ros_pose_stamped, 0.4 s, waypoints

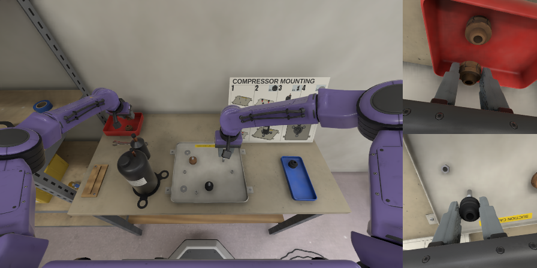R 491 -98 69, 0 0 -100, 0 100 0, 30. L 720 369 54, 43 0 -90, -1 100 0, 33. Base. Head 0 52. Camera 125 0 665, 62 0 -79, 0 -100 0
right_pose: {position: {x: 0.4915, y: -0.0984, z: 0.0690}, orientation: {x: -0.001, y: 1.000, z: 0.002, w: 0.002}}
right_gripper: {position: 0.0305}
left_pose: {position: {x: 0.7196, y: 0.3694, z: 0.0543}, orientation: {x: -0.004, y: 0.975, z: -0.001, w: 0.223}}
left_gripper: {position: 0.0330}
base: {forward: 0.0000, left: 0.0000, turn_left: 0.000}
head: {pan: -0.001, tilt: 0.908}

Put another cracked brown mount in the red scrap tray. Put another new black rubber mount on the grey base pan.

right_pose: {position: {x: 0.4877, y: -0.0981, z: 0.0493}, orientation: {x: -0.001, y: 1.000, z: 0.003, w: 0.001}}
right_gripper: {position: 0.0269}
left_pose: {position: {x: 0.7194, y: 0.3689, z: 0.0223}, orientation: {x: -0.004, y: 0.975, z: 0.000, w: 0.224}}
left_gripper: {position: 0.0270}
base: {forward: 0.0001, left: 0.0000, turn_left: 0.000}
head: {pan: 0.002, tilt: 0.905}
